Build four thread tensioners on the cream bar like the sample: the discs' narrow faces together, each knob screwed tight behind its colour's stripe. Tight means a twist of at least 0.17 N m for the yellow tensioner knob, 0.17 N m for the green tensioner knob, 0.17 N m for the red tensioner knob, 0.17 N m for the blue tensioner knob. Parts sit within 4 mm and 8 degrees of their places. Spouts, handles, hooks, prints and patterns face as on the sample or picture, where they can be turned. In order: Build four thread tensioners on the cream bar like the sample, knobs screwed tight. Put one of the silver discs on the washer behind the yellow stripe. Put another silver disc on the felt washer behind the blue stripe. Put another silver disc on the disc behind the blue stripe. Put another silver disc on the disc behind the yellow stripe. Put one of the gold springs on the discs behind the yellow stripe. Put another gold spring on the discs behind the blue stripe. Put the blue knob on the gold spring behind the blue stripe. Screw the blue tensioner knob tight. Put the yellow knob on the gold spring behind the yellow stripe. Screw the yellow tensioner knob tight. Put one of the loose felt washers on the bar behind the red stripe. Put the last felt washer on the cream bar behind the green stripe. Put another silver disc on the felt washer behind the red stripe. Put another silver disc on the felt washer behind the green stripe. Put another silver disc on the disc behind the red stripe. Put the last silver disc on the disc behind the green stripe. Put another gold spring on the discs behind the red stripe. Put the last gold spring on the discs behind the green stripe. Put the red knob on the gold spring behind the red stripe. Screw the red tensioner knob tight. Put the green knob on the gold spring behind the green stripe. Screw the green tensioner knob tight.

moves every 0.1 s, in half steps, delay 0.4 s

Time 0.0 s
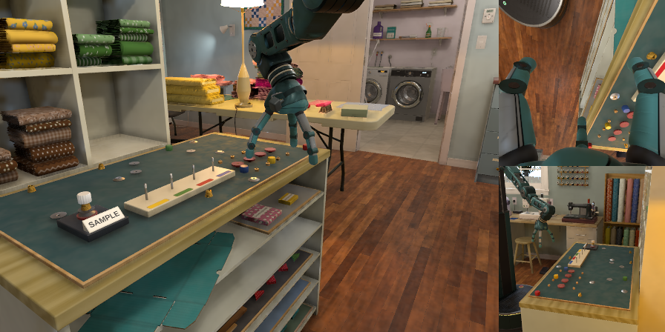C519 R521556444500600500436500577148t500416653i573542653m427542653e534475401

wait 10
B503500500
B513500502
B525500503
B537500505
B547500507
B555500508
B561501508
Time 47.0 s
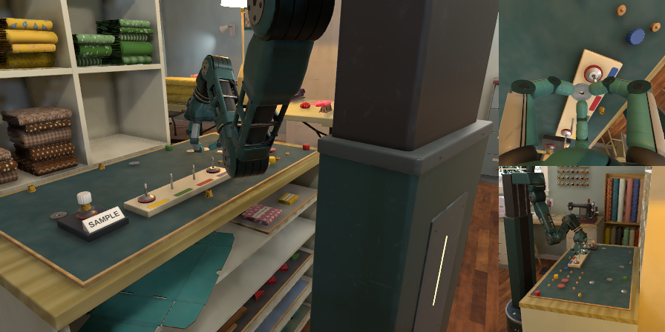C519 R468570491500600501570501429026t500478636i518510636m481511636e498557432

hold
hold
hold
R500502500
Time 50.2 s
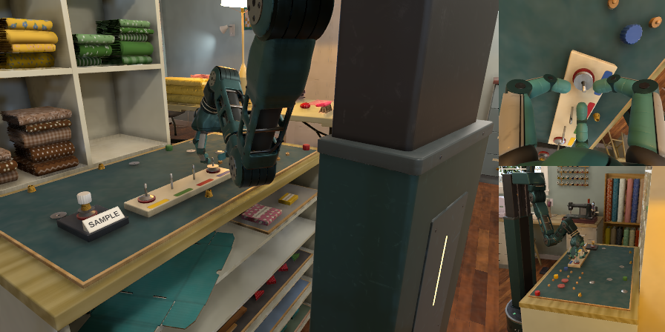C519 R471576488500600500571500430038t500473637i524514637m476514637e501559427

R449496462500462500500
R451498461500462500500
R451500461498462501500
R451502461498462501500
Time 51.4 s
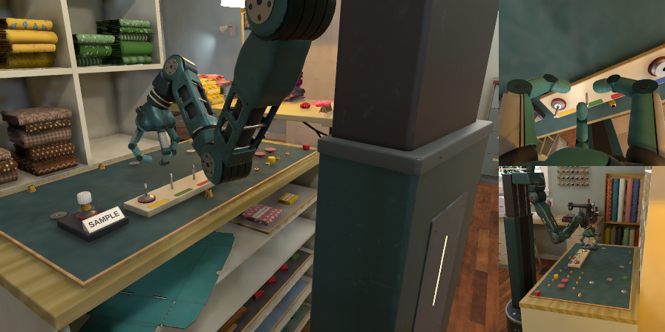C519 R439570464500600500600500505038t500473637i524514637m476514637e487556425

R450504463500464500500
R449506462500464500500
R451506461500464500500
R451506461498464501500
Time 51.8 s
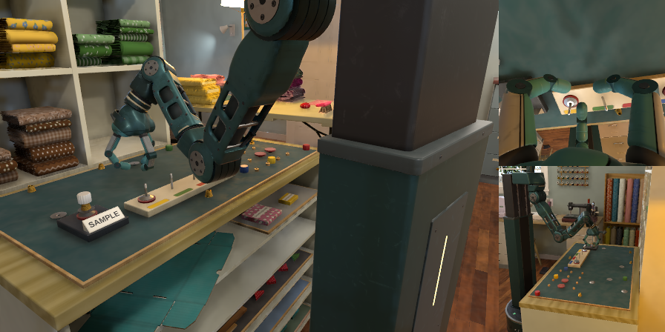C519 R429571455500600500595500533038t500473637i524514637m476514637e481555424

R451508461498466501500
R452510462500466500500
R452512462501466502500
R452514462499466503500
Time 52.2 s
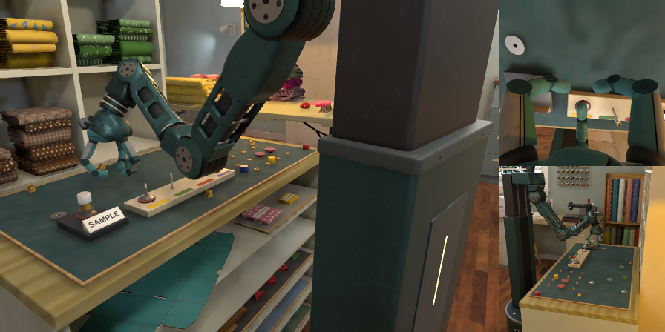C519 R417572447501600500582499557038t500473637i524514637m476514637e474552422

R452516462498468501500
R456518465500470500500
R458522468500472500500
R463526472500476500500
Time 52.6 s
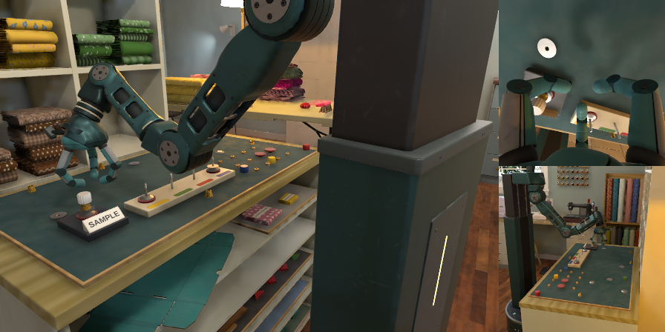C519 R406575438500600500564499577038t500473637i524514637m476514637e466548420

R471526478501482502500
R480526484499486503500
R489526490498492501500
R495524496500496500500
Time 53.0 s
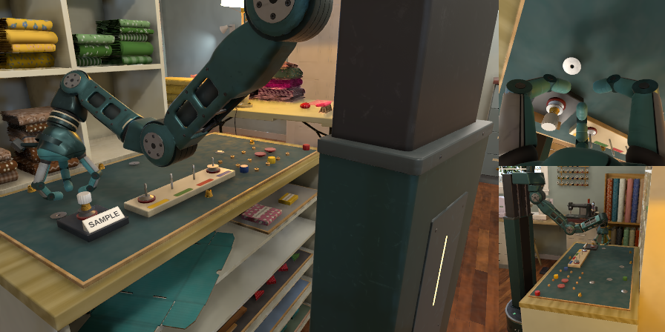C519 R396579431501600500544500590038t500473637i524514637m476514637e459543417

R497518499
R499514498
hold
R500502500
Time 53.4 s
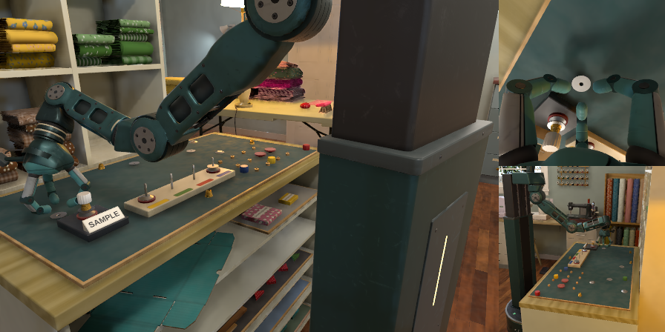C519 R392585427500600500534500594038t500473637i524514637m476514637e456540416

hold
hold
hold
R501508502
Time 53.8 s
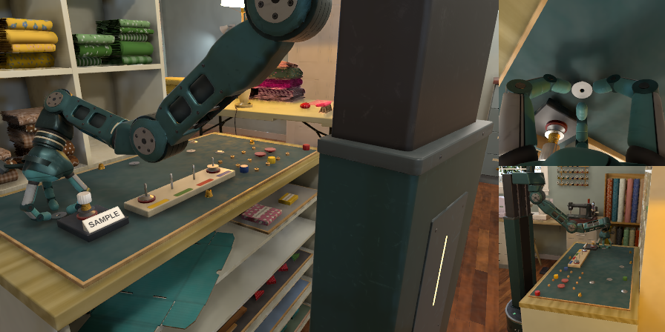C519 R391588427500600500533500594038t500473637i524514637m476514637e456540415

R503518501t500503500i497498500m503499500
R503516501t500505500i495497500m504497500
R500510500
Rt500504500i495497500m504497500
Rt500498500i498499500m504497500
Rt500499499i498499499m502499499
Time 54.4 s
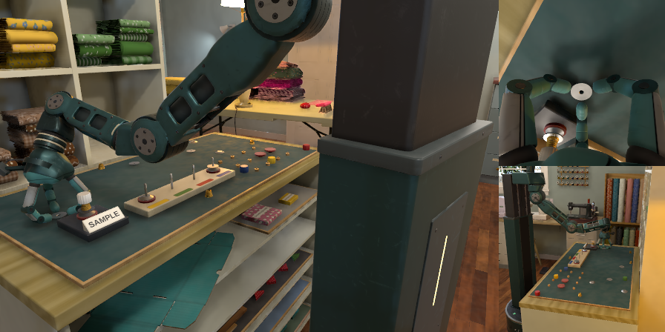C519 R391590427500600500534500594037t500473637i523513637m477514637e456541416

Rt500501498i496497497m504498497
Rt500505498i493496496m506496496
Rt500504498i493496496
R502502499
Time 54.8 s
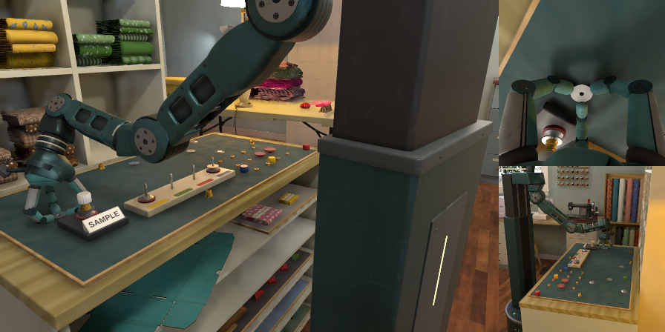C519 R391590427500600500534500594030t500476637i520511637m480511637e456541416

R502494499t500502499i496498498m504498498
R502484499
R503470501500502500500t500501500i497499499m502499499
R508458502500506500500
R520450506500514500500
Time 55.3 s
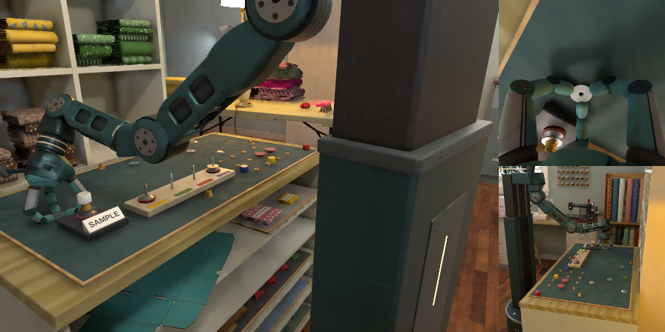C519 R391591427500600500533500594028t500477635i519511635m481511635e457541415

R532448508500522500500
R541454512500528500500t500501499
R546464513499532498500
R546474513499534498500
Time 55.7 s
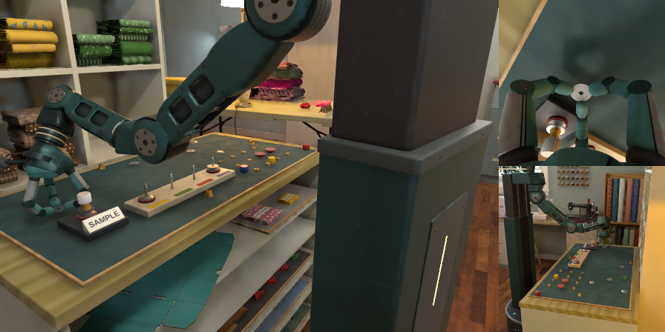C519 R392585427500600500536500593026t500477635i518510635m482511635e457541416

R546480513500536500500
R548484512500536500500
R548488512499534498500
R545492511499534498500
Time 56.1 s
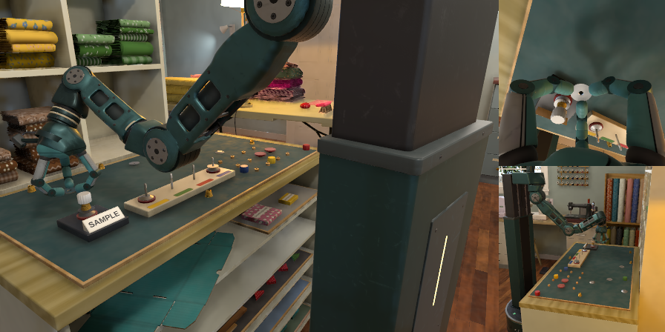C519 R401575429500600500554500584026t500477635i518510635m482511635e463546416

R546494513502536499500
R546494513502536499500
R546496513500536500500
R546498513500536500500
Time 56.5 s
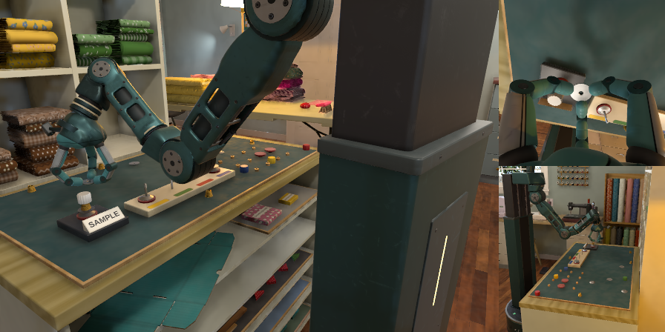C519 R410571431499600500572501569026t500477635i518510635m482511635e470552416

R546498513499536498500
R545498511499536498500
R544500512502536499500
R540502510502532499500
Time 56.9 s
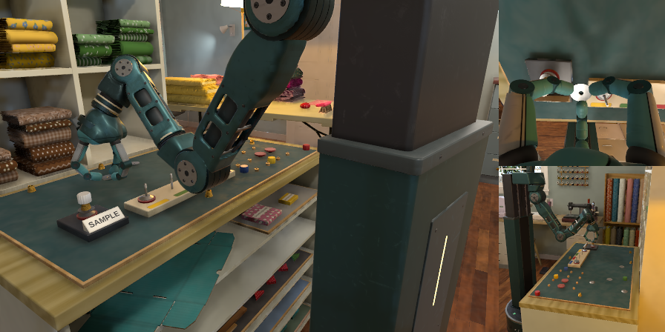C519 R421570434499600500590501544026t500477635i518510635m482511635e477557414

R534504509499526498500
R527508509499522498500
R520512506502518499500
R511516502
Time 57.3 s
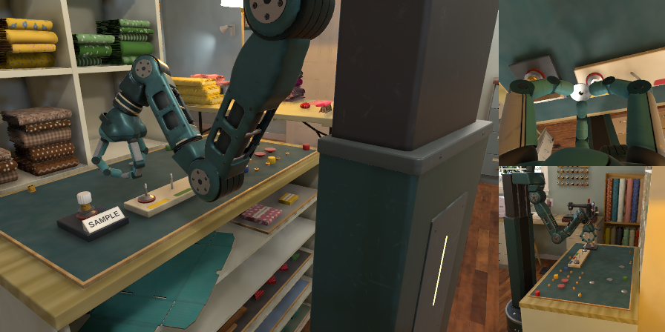C519 R432569437499600500598501518026t500477635i518510635m482511635e484561413

R503516501500502500500
R500510500
R500504500
hold
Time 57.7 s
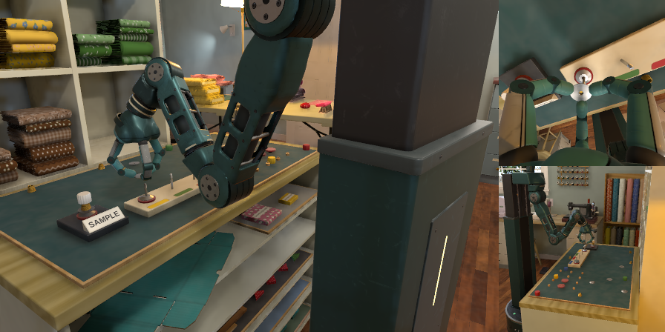C519 R438571439500600500600500500026t500477635i518510635m482511635e489563410

hold
hold
R501500502
R501504502
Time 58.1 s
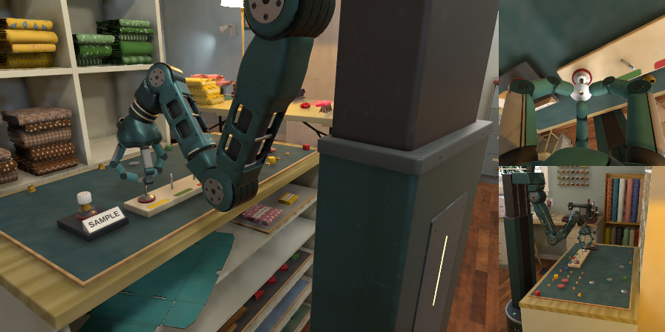C519 R438573439500600500600500499026t500477635i518510635m482511635e490564409

R501508502
R500512500
R502522499
R500530500
R500528500
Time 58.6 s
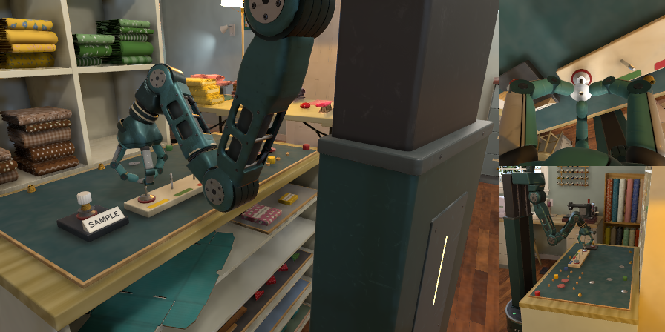C519 R438574439500600500600500499026t500477635i518510635m482511635e491564409

R500524500i498499499m501499500
R500516500i499500500m501500500
R500508500t500499500i501500500m499500500
Rt500498500i501501500m499501500
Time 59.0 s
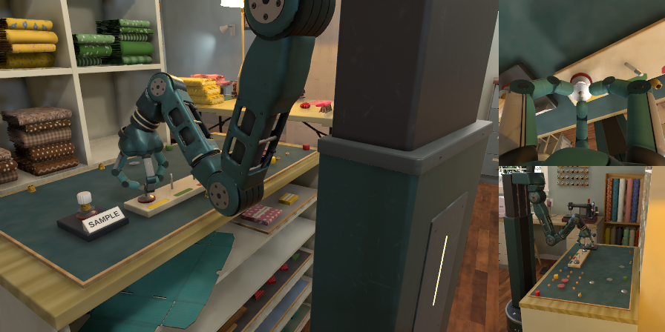C519 R439579439500600500600500499026t500477635i518510635m482511635e493565407

Rt500497500i502501500m498501500
Rt500496500i504502500m497502500
Rt500497501i504502501m496502501
Ri504502501
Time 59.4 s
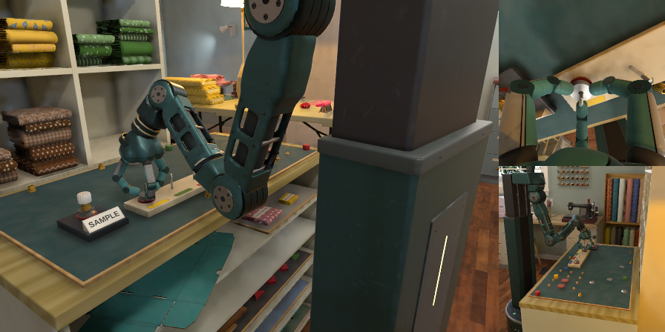C519 R439582439500600500600500499027t500477635i518511636m481511635e495566405

hold
Rm498501500
hold
hold
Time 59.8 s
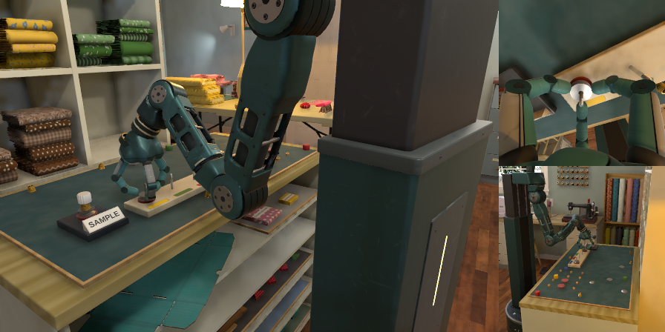C519 R439582439500600500600500499035t500473636i522513636m478513636e495566405

hold
R497486499
R492470503501500502500
R474458507501500504500
R450452515503502508500t500503500i498499500m502499500
R429456522505504511500t500506500i496498500m504498500
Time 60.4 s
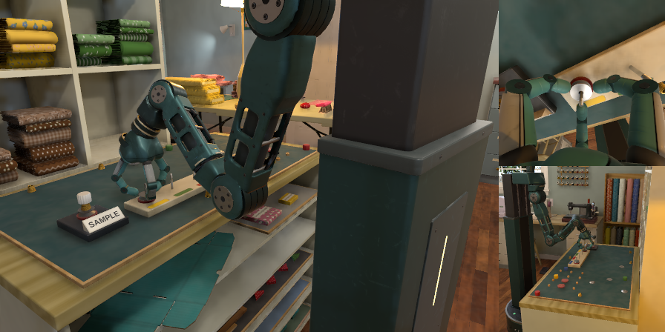C519 R439582439500600500600500499038t500472636i524514636m476514636e495566405

R412464526504504514500t500505500
R406474528504504517500t500500501i499499500m501499500
R404480529505506518500t500500499i497498499m502499499
R403486530503506519500t500500501i499499500m502499500
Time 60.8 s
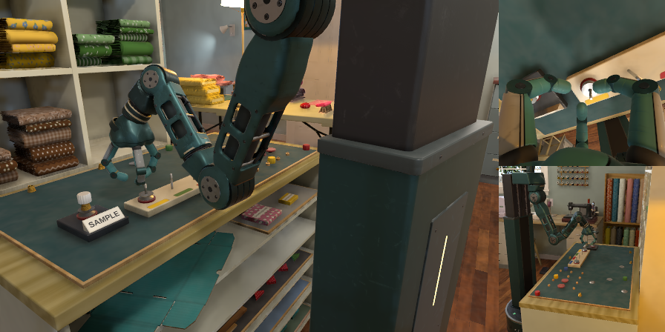C519 R431572442496600502600505498036t500474636i523513636m477514636e488563410

R400488529503506519500t500501499i498499499m502499499
R401492531503506519500t500503499i496498498m504497498
R403494530503506519500t500500499i499500500m501500500
R403496530503506519500t500502499i497498499m502499499
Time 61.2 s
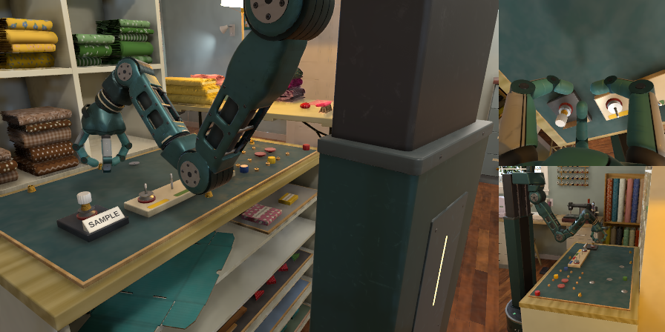C519 R410567448484599505599516495030t500477636i520511636m479512636e478557415

R401498531500508519500t500499501i502501502m499501502
R400500529500508519500t500500501i502501501
R401502528501506521500
R407502529501506521500
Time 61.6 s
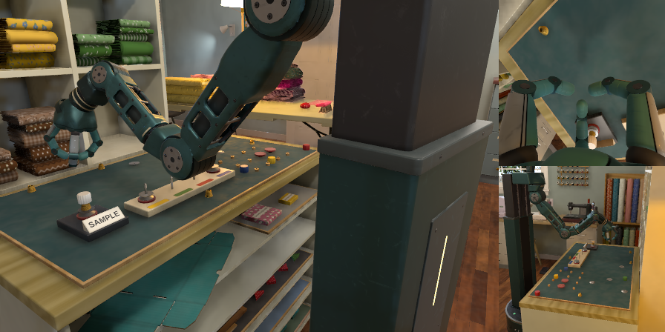C519 R387565455471596507595529491025t500478635i517510635m482510635e469551418

R416504528499506517500
R430508521500504514500
R449512517500504512500
R470516510
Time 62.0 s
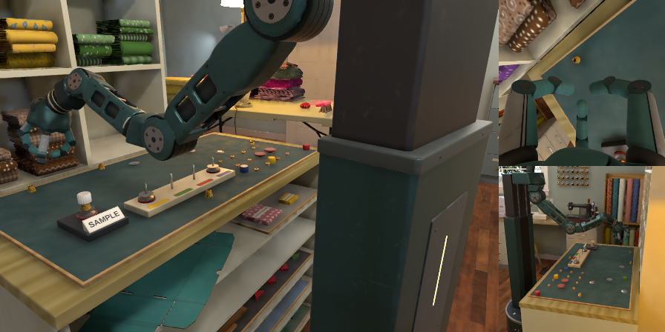C519 R368565460461592508591540486026t500478636i519511636m481511636e460541421

R491520504501502504500
hold
R501506502
hold
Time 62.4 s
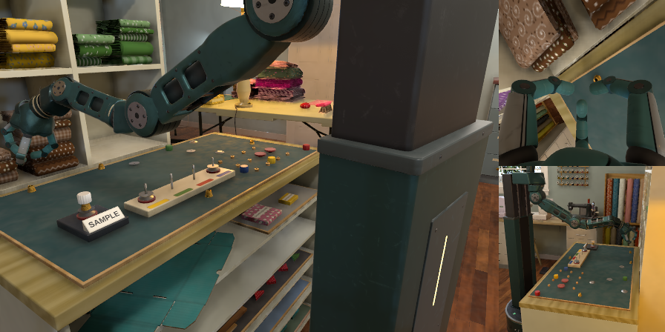C519 R351567465452587510586549483027t500478636i519511636m481511637e452530424

hold
hold
R502510499e500512500
R502526499e500528500
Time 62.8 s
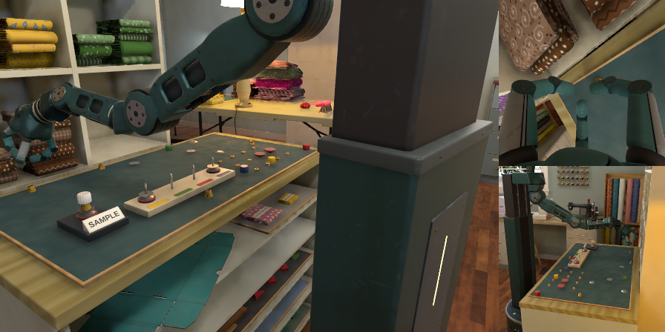C519 R351569466451587510585550482027t500478636i519511636m481511637e451529424

R500538500e500538500
R498536501e498536501
R500522500e500526500
hold
hold
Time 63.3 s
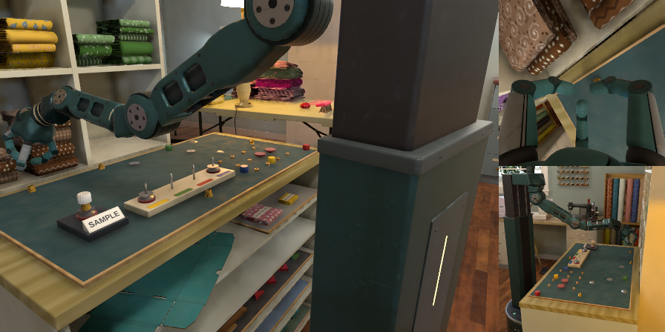C519 R351572466451587510585550482027t500478636i519511636m481511637e452532424

R500500500
hold
hold
hold
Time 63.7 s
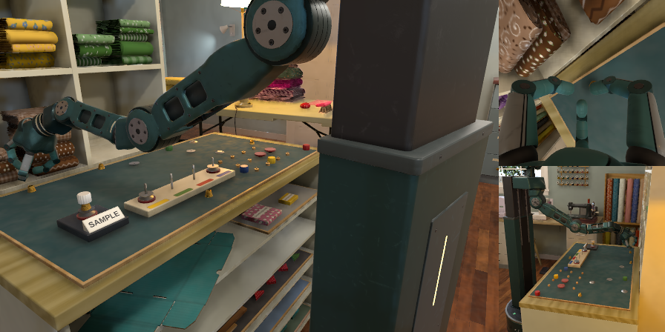C519 R351577466451587510585550483027t500478636i519511636m481511637e452538424

hold
hold
R500522500
R500544500
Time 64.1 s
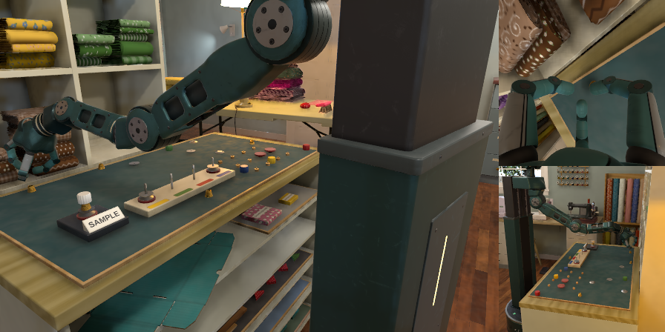C519 R351577466451587510585550482027t500478636i519511636m481511637e452537424

R500552500
R500546500t500503500i498499500m503499500
R500528500t500505500i496498500m504497500
R500512500t500505500
Rt500504500i496498500m505497500
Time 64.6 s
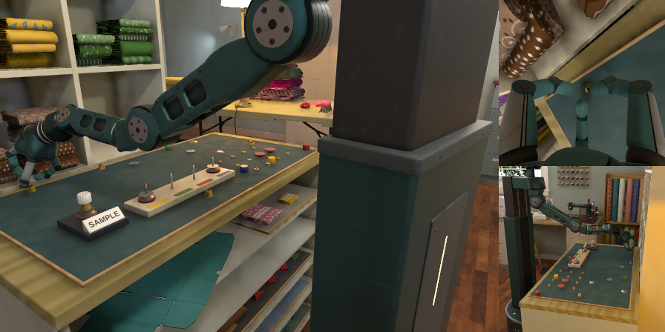C519 R351583466451587510585550482027t500478636i519511636m481511637e451537424

R502502499t500504500i496498500m505497500
R508500495t500504500i496498500
R520500490t500500499i499499499m501499498
R532500487i498499498m502499498
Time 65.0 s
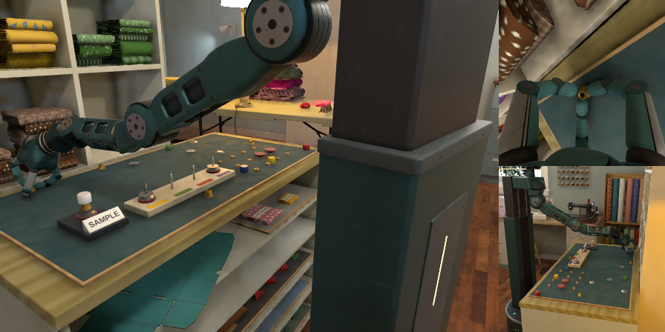C519 R351588466451586510585550482018t500483636i516509636m485509637e451536425

R540502484
R540502481t500501499i498499499m502499499
R540500481
R540500481t500502500
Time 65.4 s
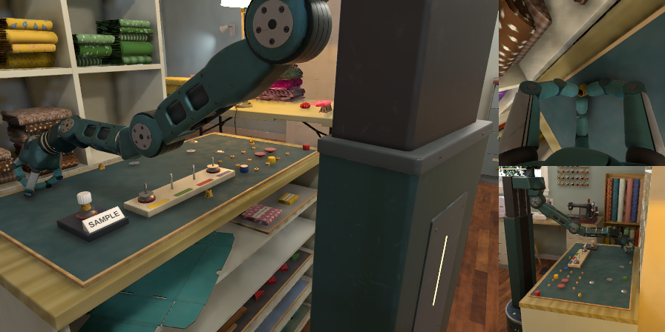C519 R354588464451586510585550483014t500485637i514508637m488507636e453540423

R537502483
R532502487
R526504488
R513504494t500500499m501500500
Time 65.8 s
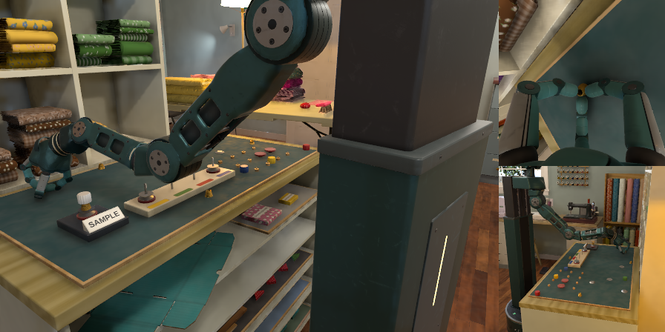C519 R363588460451586510585550483012t500484636i513507636m489506636e462552419

R503504498t500499500i501500500m499500500
Rt500498500i501501500m499501500
Rt500498500i502501500m498501500
Rt500497500i503502500m497502500
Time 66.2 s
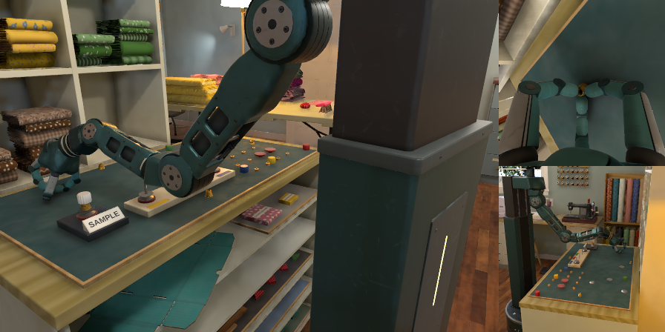C519 R369588457450586510584551483012t500484636i513507636m489506635e468559416

Rt500495500i504503500m494503500
Ri504502501m494503501
Rt500498500i504502501
Ri503502501
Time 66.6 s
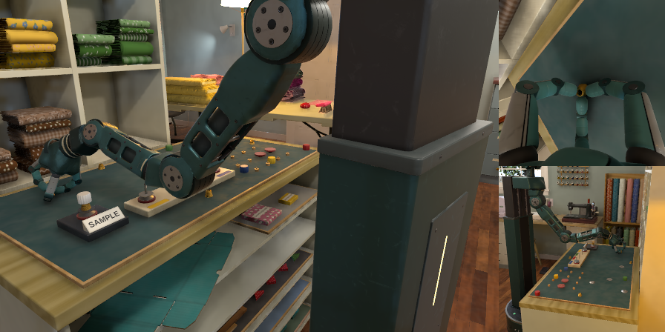C519 R369589457451587510585550482015t500482636i514508636m488507635e469559415

R500500500501500497500i503502501
R498502501500498488500
R498504501497494478500
R500504500495494474500
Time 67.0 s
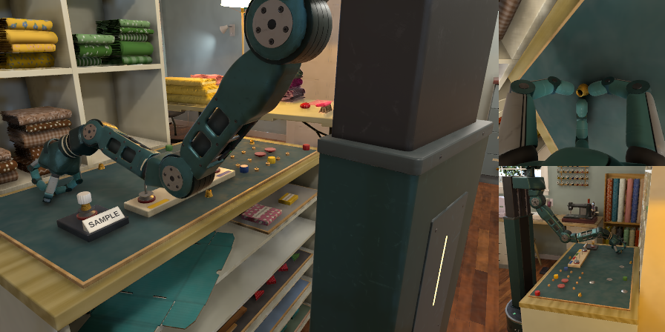C519 R369588457451587510585550483025t500478636i518510636m483510636e468559415

R500504500496494472500i500500501
R500504500496494472500
R500504500496496472500m499501501
R500504500497496473500
